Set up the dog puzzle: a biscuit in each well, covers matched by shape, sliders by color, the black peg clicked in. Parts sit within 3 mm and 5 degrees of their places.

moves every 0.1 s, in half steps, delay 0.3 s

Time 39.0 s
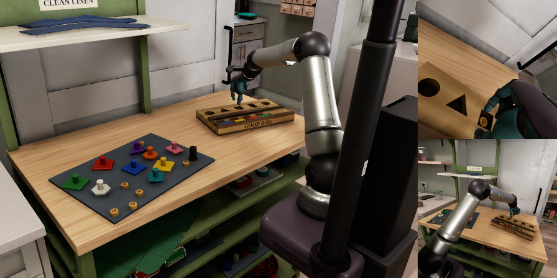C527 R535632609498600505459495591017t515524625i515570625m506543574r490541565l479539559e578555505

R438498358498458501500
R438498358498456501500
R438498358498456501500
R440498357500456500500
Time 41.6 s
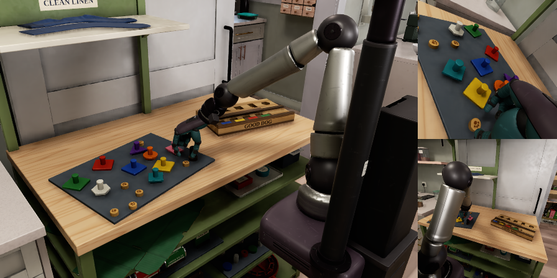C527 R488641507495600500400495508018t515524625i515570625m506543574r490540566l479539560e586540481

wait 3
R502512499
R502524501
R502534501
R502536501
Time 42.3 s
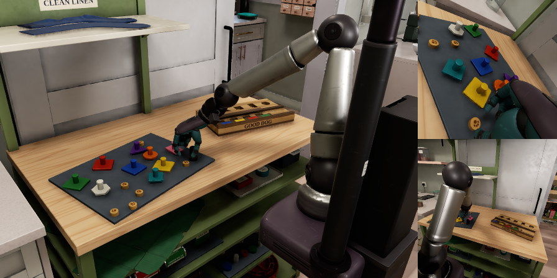C527 R488641507495600500400495508018t515524625i515570625m506543574r490540566l479539560e586540481

R502530499
R502522499t500506500i500495500
R502514499
Rt500506500i500495500
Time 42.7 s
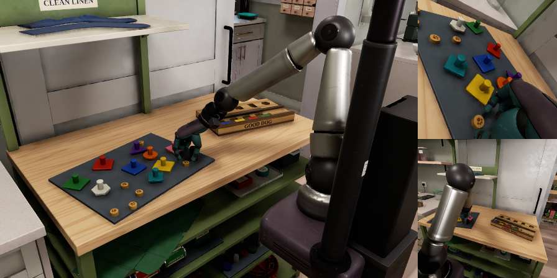C527 R489645507495600500400495508018t515524625i515570625m506543574r490540566l479539560e585542485

Rt500502500i500499500
Rt500510497i501490497m500500499r500500499l500500499
Rt502520493i503481493m500500497r500500497l500500497
Rt503525491i504476491
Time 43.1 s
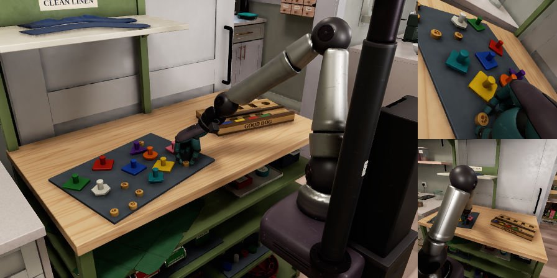C527 R488649507495600500400495508011t515529625i515565625m506543574r490540566l479539560e584543487

Rt502519493i503481493m500500497r500500497l501500497
Rt501512496i501487496m500500497r500500497
Rt501509497i500491497m500500497r500500497l501501498
Ri500492498m500500497r500500497l500500498
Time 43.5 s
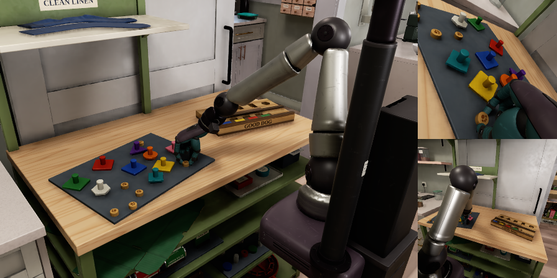C527 R488649507495600500400495508006t515533624i517563625m506543571r490540563l479539557e584543487

R504496499m500500497r500500497l500500498
R504482499m500500497l500500498
R504464499t501509498m500500497r499501498l500501498
R504436505501502502500t501508498
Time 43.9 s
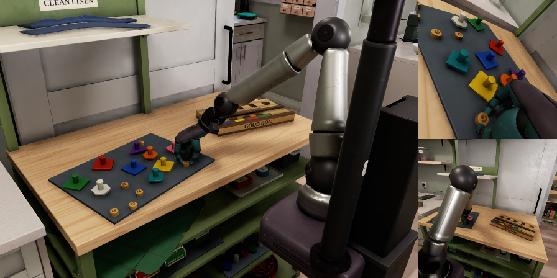C527 R488649507495600500400495508007t515532624i516563625m506543568r491540560l479540554e584543487

R507414517500506500500m500501498l500501499
R515410544500508500500i501492498r500501499l500501499
R526418574500510500500t501507498m500501499
R537444604500512500500r500502499l500501499
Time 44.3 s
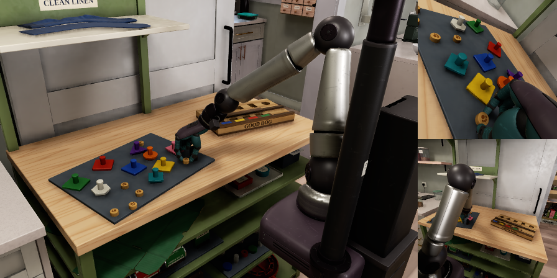C527 R489645507495600500400495508007t515532624i515563625m506544564r490540557l479540552e585541484

R544468623500514500500i501493498
R547488634500514500500
R549496638500514500500
R549500640500514500500
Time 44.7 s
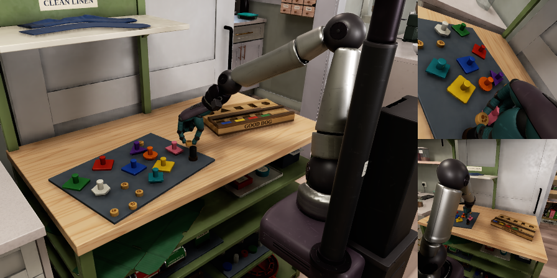C527 R492632516495600501401495513008t515532624i515563625m506545563r490542556l478542551e589539478

R549500640500514500500
R549500638502512499500
R549500638502512499500
R549500638502512499500
